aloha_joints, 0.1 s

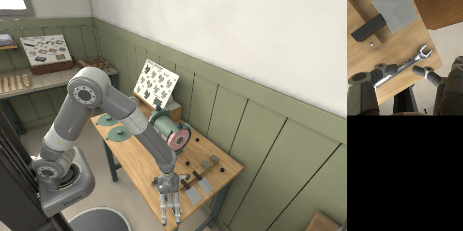R joints 33 26 -1 122 -20 30 94, 435 -294 36, 3 -15 -99, -57 -82 11, 34, tips 0 -30 158, 30 123 158, 0 28 160, -30 124 157. Torso joints 760. Base. Camera 125 -645 882, 52 62 -58, 79 -61 5
[0.583, 0.460, -0.022, 2.135, -0.355, 0.518, 1.635, 0.22, 0.000, -0.030, 0.158, 0.030, 0.123, 0.158, 0.000, 0.028, 0.160, -0.030, 0.124, 0.157, 0.760, 0.000, 0.000, 0.000]

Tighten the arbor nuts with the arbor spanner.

[0.573, 0.472, -0.039, 2.103, -0.314, 0.592, 1.692, 0.22, 0.000, -0.030, 0.158, 0.030, 0.125, 0.156, 0.000, 0.028, 0.160, -0.030, 0.124, 0.157, 0.760, 0.000, 0.000, 0.000]
